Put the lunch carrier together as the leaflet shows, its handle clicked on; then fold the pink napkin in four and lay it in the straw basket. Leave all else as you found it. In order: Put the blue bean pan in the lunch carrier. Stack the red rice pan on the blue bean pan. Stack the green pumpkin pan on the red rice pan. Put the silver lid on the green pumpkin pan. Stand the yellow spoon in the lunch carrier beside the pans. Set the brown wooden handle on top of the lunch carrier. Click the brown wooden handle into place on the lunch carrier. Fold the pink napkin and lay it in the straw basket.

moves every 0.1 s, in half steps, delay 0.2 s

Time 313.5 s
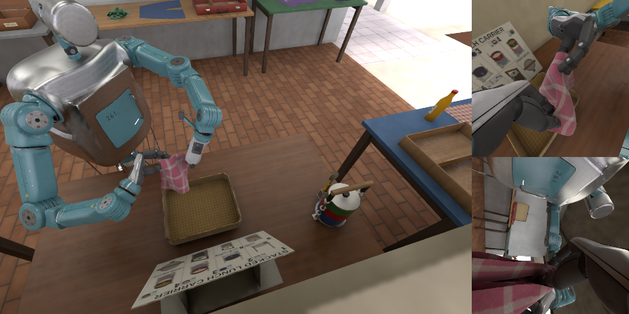C553 R446649363581524553466445577000t517536625i521550625m508548626e349667320 L462665374467587537514466593000t515465626i521451625m503450627e453612442

hold
hold
hold
hold
hold
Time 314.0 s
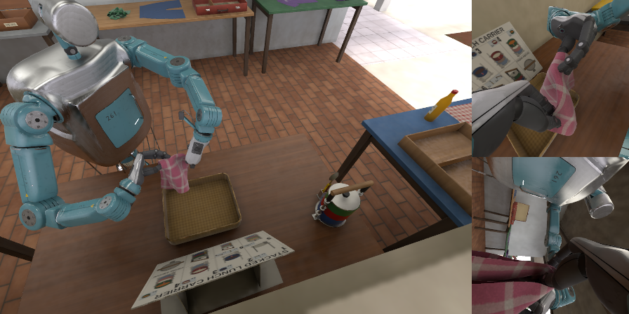C553 R446649363581524553466445577000t517536625i521550625m508548626e349667320 L462665374467587537514466593000t515465626i521451625m503450627e453612442

hold
hold
hold
hold
hold
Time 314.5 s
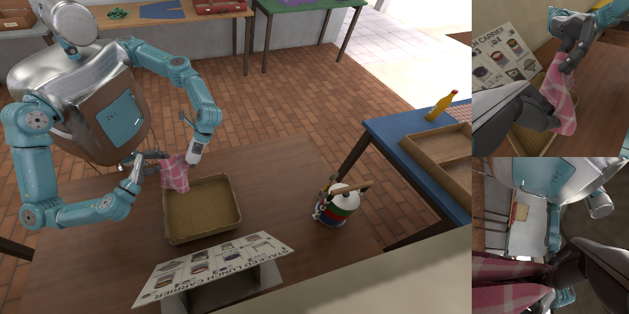C553 R446649363581524553466445577000t517536625i521550625m508548626e349667320 L462665374467587537514466593000t515465626i521451625m503450627e453612442

hold
R502500500502504506500 L504496500496496496500
R502500500506508510500 L508494498494490492500
R504500500511510511500 L510490498490488491500
R504500498513512513500 L512488495487486489500
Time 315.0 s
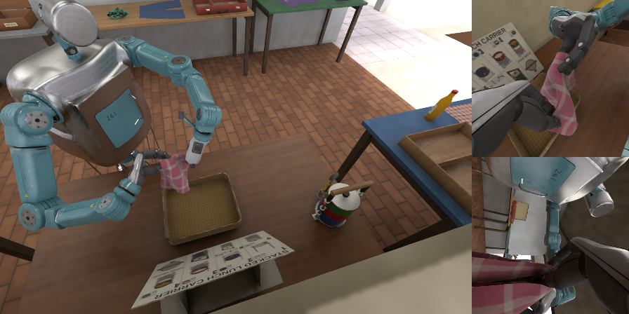C553 R446649363582525552469444576000t517536625i521550625m508548626e349667320 L463664373468588535511467594000t515465626i521451625m503450627e454612443

R506502498515514517500 L514488493487484485500
R506502498515514519500 L514488493487484483500
R508502496517514519500 L514486491483482483500
R508502494519516521500 L516486491481482483500
R510502494521518521500 L517486489481482481500e512476531
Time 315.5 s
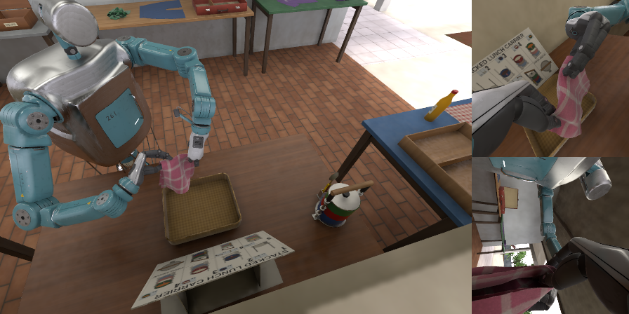C553 R447649362583531546487431571000t516536625i521550625m508548626e345667320 L466661371476595520494478597000t515465626i521451625m503450627e459608453

R512502491521520523500 L517486487481480479500e507468528
R511504489521520523500 L515488485481480481500
R511504485521522523500 L517490483479482481500
R513504481523522523500 L519492479479484481500
R515506479523522521500 L519494475479484481500
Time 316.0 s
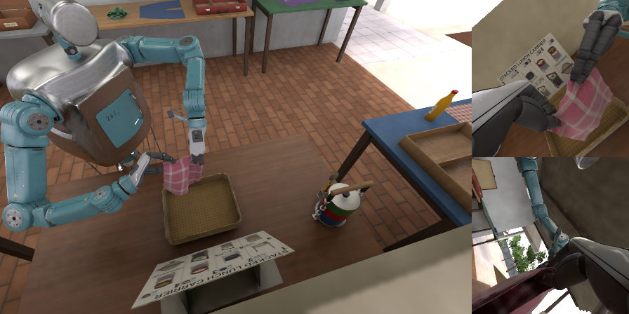C553 R450650360583541538514419556000t516536625i521550625m508548626e340665318 L471658367492600500475498597000t515465626i521451625m503450627e462602461

R517506473523524521500 L519498471479486481500
R519506469525524519500 L519500469477488481500
R518508465525524519500 L518502465477490483500
R520508463523524517500 L518506463479492485500
R520508461523524517500 L518508461479494485500
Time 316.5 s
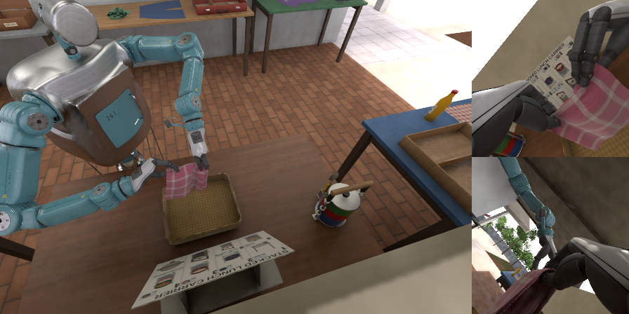C553 R455652352581549531540414532000t516536625i521550625m508548626e338658313 L477657359510598481464522591000t515465626i521451625m503450627e461599462

R520508461521524515500 L518508461479496485500
R520508459521522515500 L518510461481496485500
R520510459521522513500 L518510461483498487500
R518510459519522513500 L516510463483498487500
R516508463517520513500 L516510465483498487500
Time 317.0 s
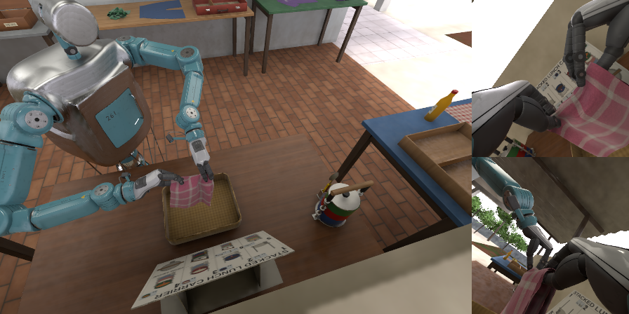C553 R460655342579556524557418504000t516536625i521550625m508548626e340648306 L482659348524591465464542584000t515465626i521451625m503450627e461610458

R514506465515518511500e513474485 L512510467485500489500
R513508469512516509500e513480489 L513510471488500491500
R513506473510514508500 L511508473488498493500
R511504477510510506500 L509506480490498494500
R505502488506506504500 L503504488
